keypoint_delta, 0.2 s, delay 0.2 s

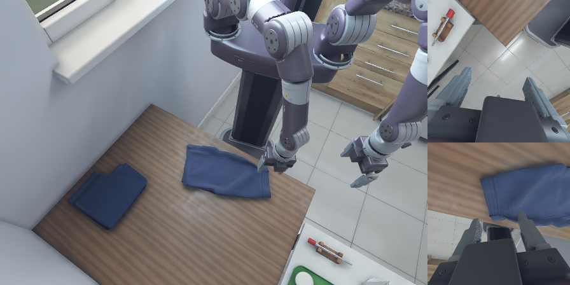R 227 816 370, -8 100 1, -100 -8 4, 66. L 449 695 319, 0 100 0, -3 0 100, 94. Base. Camera 957, 2 86 51, 100 -3 0

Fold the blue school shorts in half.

R514539496493500497502499497 L500500500 B500500500
